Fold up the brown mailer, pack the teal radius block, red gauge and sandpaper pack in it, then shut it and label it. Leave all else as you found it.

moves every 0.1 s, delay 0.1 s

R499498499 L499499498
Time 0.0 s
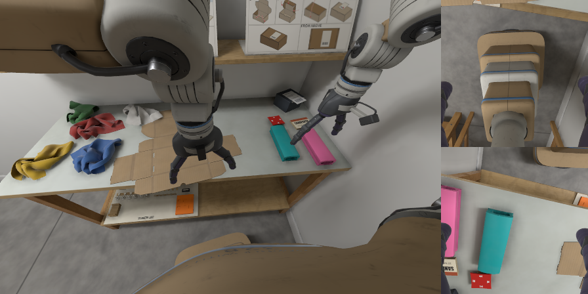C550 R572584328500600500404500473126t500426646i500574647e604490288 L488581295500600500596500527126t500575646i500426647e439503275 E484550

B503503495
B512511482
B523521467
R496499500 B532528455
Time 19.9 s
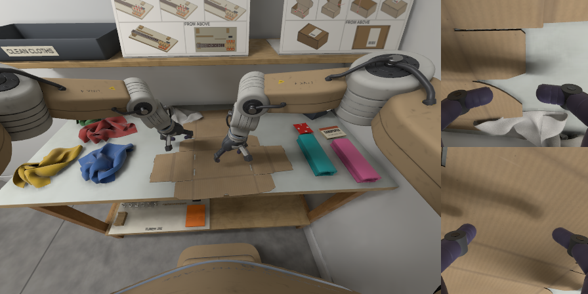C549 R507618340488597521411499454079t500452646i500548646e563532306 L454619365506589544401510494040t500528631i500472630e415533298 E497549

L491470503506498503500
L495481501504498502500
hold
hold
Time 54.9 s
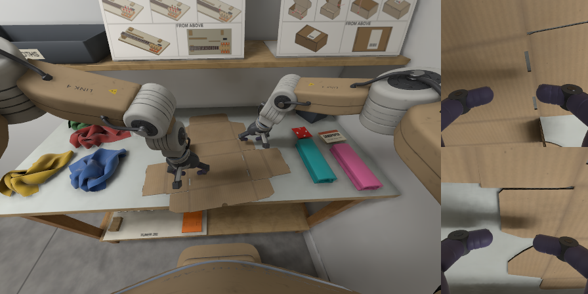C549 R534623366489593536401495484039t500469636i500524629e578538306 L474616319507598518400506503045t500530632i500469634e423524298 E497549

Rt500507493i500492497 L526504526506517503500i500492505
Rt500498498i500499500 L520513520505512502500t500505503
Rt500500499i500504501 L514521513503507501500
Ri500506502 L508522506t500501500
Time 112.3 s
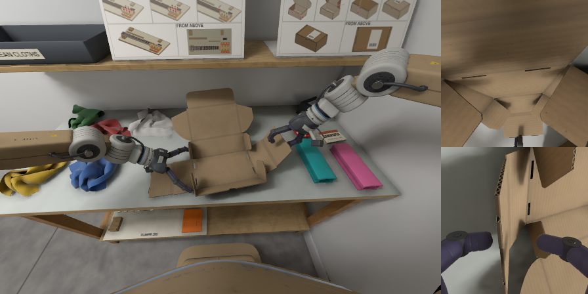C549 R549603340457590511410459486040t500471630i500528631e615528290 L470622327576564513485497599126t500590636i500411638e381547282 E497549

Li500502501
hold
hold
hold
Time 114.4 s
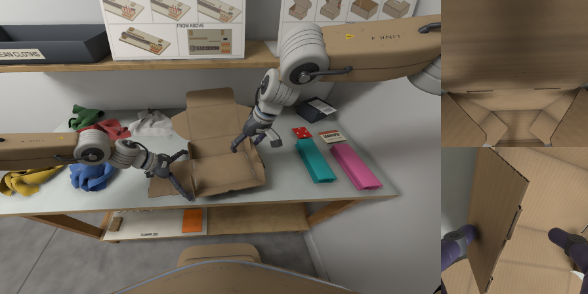C549 R519599334484597517413494450073t500454645i500543645e580515302 L470627325569570514480500598126t500601626i500398629e383548284 E497549

R476541494503490498500t500506498
R486544497
R493542498t500502501
R499538500
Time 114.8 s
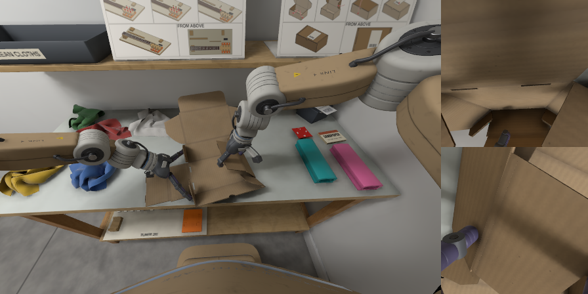C549 R509614333486597519419500441079t500453641i500549644e567524306 L470627325570570514480500598126t500601626i500398629e384548284 E497549

R500536500499499502500t500512502i500491501
R501532500t500521503i500486502
R501524499t500530504i500482502
Rt500528507i500481502
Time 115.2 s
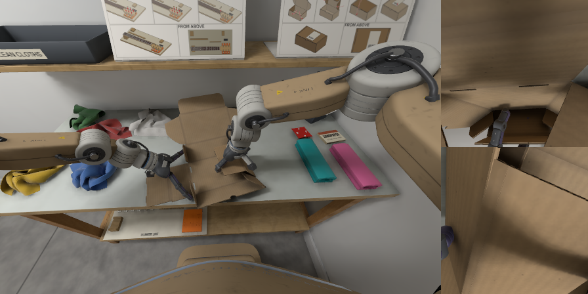C549 R509622334491597524418507443106t500432640i500554643e562529307 L470627326570570514480500598126t500601626i500398629e384548285 E497549

Rt500528506i500480500
Rt500528506i500485500
hold
hold
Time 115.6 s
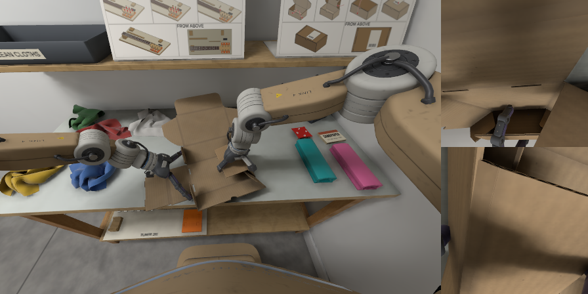C549 R509624334490597524419506442095t500429642i500541644e562531307 L469627325570570514479500598126t500601626i500398629e383548284 E497549

L501498499
R498508496t500523504i500495500
R500507498t500509502i500498500 Lt500501500
R502506499t500499500i500501501
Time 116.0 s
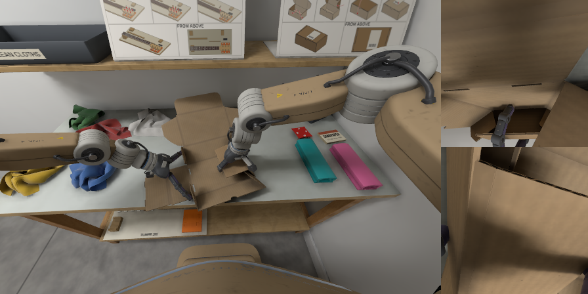C549 R509624334490597523419505442095t500428641i500540644e563531307 L470627325570570514479500598126t500601626i500398629e383548284 E497549

R505504501t500498500i500504503
R507502502t500497501i500506504
R511500505t500493502i500525504 Lt500499500
R515497507t500500504i500527501
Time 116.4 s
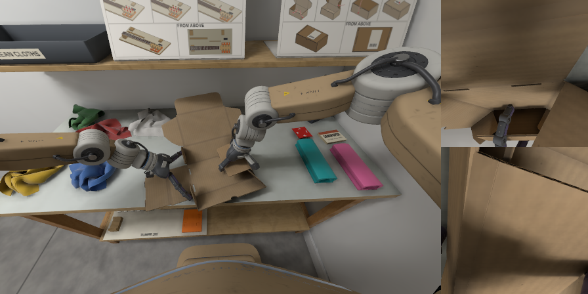C549 R511624335485597519420500440104t500423641i500543645e566531307 L470627325570570514480500598126t500602626i500398629e383548284 E497549

R519490505t500505503i500531498e515492499
R521480503t500511503i500520496e518483497
R521473502500502500500t500510502
R520472504498503500500t500507501i500503499
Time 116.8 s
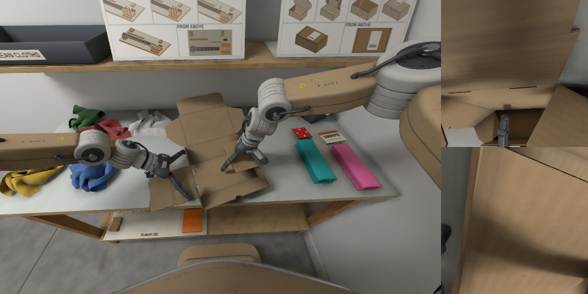C549 R518619337485597519420499441126t500428645i500577644e573528306 L470627324570570514480500598126t500601626i500398629e383548283 E497549

R517471507498504500500i500498500
R516472509498505500500i500494501
R514471507497505500500t500501500i500492502
R513469506497505500500i500491502
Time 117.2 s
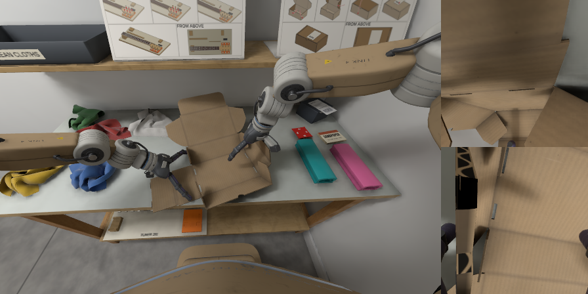C549 R525608340486597517416497446124t500433646i500574645e579521304 L470627324570570514480500598126t500601626i500398629e383548283 E497549

R511468503498505499500i500493502
R509468499499505499500i500495501
R507467498499504499500
R506467497498504499500
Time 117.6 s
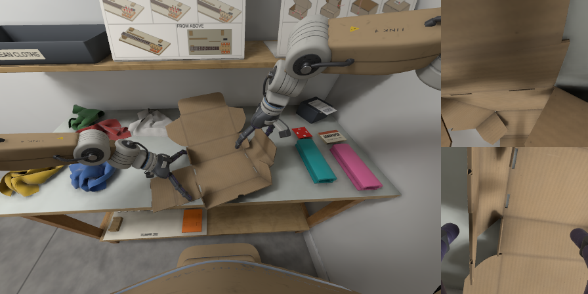C549 R529595341487598516412496452116t500434646i500566646e581514301 L470627324570570514480500598126t500601626i500398629e383548283 E497549

R506467497498504499500
R506469497499504499500e495479490
R505479498499503499500e495484492
R502491498e495493497
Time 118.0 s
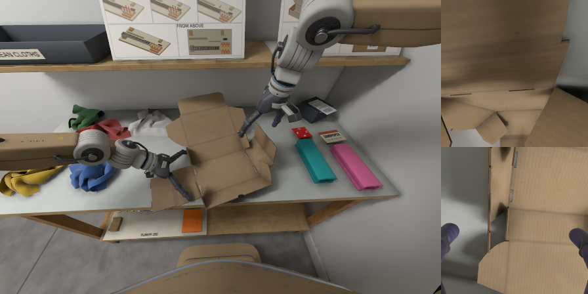C549 R531582341489598515410497457115t500434646i500566646e581506297 L470627324570570514480500598126t500601626i500398629e383548283 E497549

hold
hold
hold
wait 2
R501500498
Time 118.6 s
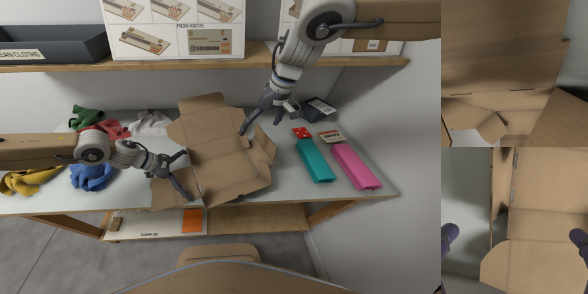C549 R531581340490598514409497458115t500434646i500566646e580504297 L470627324570570514480500598126t500601626i500398629e383548284 E497549

hold
hold
hold
R500494496t500510500i500489500 L501498493500494500500
R497490493499500499500t500511500i500488500e492492496 L501498488501489499500
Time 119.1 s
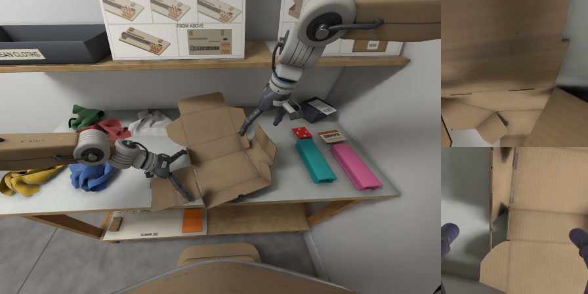C549 R531581340490598514410497458115t500434646i500566646e581504297 L470627324570570514480500598126t500601626i500398629e383548284 E497549

R491492492498499498500t500510500i500488500e484490496 L503498485501489498500
R484497492t500506500i500488500e479494499 L505498486501492498500
R481500493498499499500t500504500i500488498 L508499489
R481500493498500499500t500505500i500488493 L510500491500499499500
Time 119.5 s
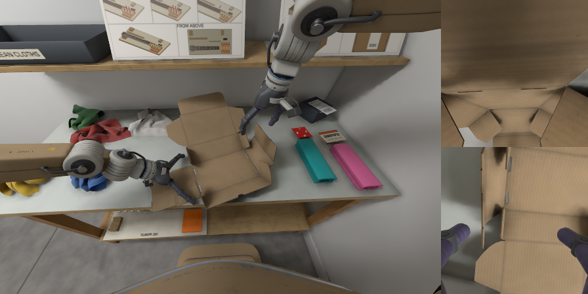C549 R528579338491599512410497457088t500446646i500551647e576500295 L471627320568569524467500594126t500601626i500398629e379550280 E497549

R482500493499500499500t500507500i500487487 L508499494500500499500
R482500492499500499500t500508498i500488487
R481500492499499499500t500509494i500490491
R481500492499499499500t500508491i500497496 L501499499
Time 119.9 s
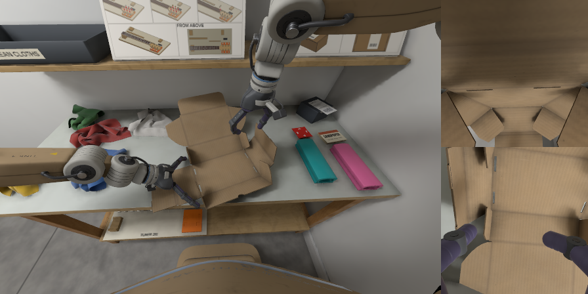C549 R520579335493599510410498457063t500454646i500533635e568500296 L473627317569568525465500594126t500601626i500398629e380552280 E497549

R481500492498499499500t500511488i500497498
R483502493t500511490i500499500
R490511495t500507498i500496499
R497522498500500500500t500502505i500489497
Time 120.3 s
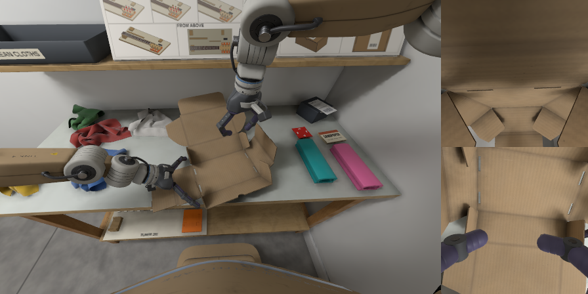C549 R511580333495600507410499456044t500468633i500529630e560501295 L473627317569568525465500594126t500601626i500398629e380552280 E497549

R500528499t500495503i500500501
R500529499t500499495i500503501
R500528499t500502494
R500527499
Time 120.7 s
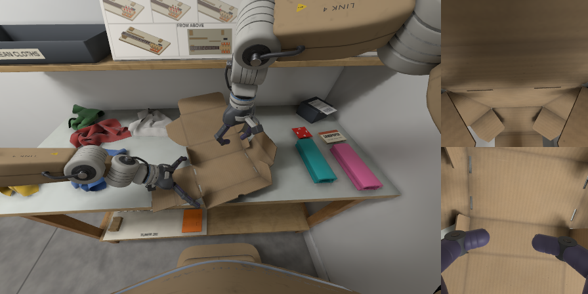C549 R510591332495600507410499456041t500468634i500525630e559508299 L473627317569568525465500594126t500601626i500398629e380552280 E497549

R500528499t500499500i500498499
R500527499t500501500i500501500
R500528500i500501500
R501527500
